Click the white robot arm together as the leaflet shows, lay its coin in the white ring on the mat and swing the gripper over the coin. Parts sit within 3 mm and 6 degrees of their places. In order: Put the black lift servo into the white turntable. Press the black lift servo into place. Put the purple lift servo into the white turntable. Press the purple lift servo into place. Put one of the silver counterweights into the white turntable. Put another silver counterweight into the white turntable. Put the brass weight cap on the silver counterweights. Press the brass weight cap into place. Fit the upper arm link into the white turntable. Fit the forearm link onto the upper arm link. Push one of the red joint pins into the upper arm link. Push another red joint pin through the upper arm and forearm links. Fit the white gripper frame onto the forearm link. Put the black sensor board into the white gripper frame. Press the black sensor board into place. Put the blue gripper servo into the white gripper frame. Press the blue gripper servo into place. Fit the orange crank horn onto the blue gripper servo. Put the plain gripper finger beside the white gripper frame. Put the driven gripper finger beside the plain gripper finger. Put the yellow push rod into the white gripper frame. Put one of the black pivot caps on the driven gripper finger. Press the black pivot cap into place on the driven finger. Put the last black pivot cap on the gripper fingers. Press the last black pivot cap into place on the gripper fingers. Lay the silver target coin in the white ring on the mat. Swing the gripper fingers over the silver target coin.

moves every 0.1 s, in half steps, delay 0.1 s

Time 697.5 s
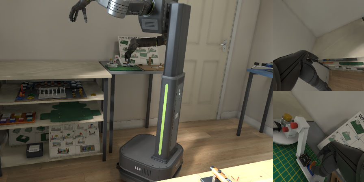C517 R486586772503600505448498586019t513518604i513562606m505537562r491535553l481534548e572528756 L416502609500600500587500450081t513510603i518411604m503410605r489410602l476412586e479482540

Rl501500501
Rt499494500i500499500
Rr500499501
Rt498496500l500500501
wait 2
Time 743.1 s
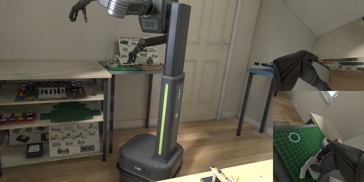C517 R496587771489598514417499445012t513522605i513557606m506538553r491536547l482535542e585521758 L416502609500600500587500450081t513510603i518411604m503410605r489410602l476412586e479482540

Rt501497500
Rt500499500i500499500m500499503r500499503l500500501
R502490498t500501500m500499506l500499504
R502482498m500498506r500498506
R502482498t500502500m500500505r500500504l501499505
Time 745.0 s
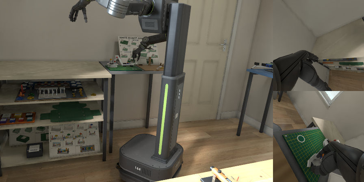C517 R508582773491599510418499442016t513519605i513559606m506536562r491534555l482533550e592514760 L416502609500600500587500450081t513510603i518411604m503410605r489410602l476412586e479482540

R659496535481482484500
R667498538480482482500
R669500538478480482500
R661504536480482482500
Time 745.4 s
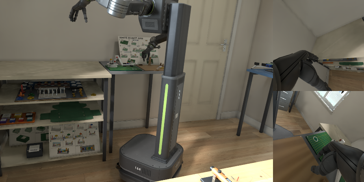C517 R532582778498600500424499435016t513519605i513559606m506536562r491534555l482533550e601504760 L416501609500600500587500450081t513510603i518411604m503410605r489410602l476412586e479482540

R650508532481484484500
R632514527485486485500e505478507
R614520523487488487500e493476515
R591528519491490489500e482482522
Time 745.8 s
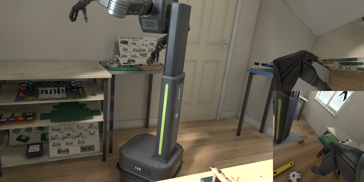C517 R555584783506599491429498429016t513519605i513559606m506536562r491534555l482533550e605500759 L416501609500600500587500450081t513510603i518411604m503410605r489410602l476412586e479482540

R567534514493494491500e478496518
R541534510e479510512
R524528506498498496500e483514506
R512518501e490510503
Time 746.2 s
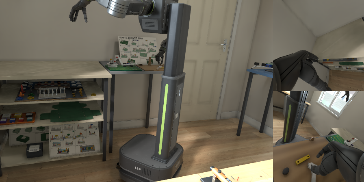C517 R565589785510599487432498427016t513519605i513559606m506536562r491534555l482533550e602499761 L416501609500600500587500450081t513510603i518411604m503410605r489410602l476412586e479482540

hold
R502504498
hold
R500500500
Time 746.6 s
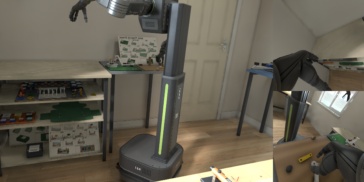C517 R566591785511599487432498427016t513519605i513559606m506536562r491534555l482533550e601500762 L416501609500600500587500450081t513510603i518411604m503410605r489410602l476412586e479482540

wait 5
R500498498
hold
hold
R500498498
hold
hold
R500512498
R498524498
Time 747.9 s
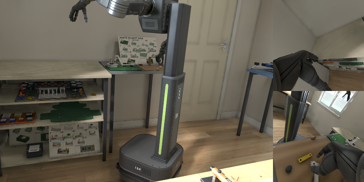C517 R566590785511599487432498427016t513519605i513559606m506536562r491534555l482533550e601500762 L416501609500600500587500450081t513510603i518411604m503410605r489410602l476412586e479482540

R498532498
R500532496
R500522498
hold
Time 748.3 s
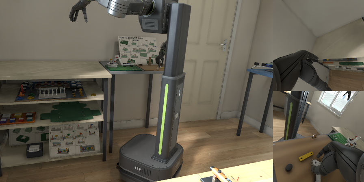C517 R565594785511599487432498427016t513519605i513559606m506536562r491534555l482533550e600505761 L416501609500600500587500450081t513510603i518411604m503410605r489410602l476412586e479482540

hold
hold
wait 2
Rt500505500i500495500
Rt500507500i500493500
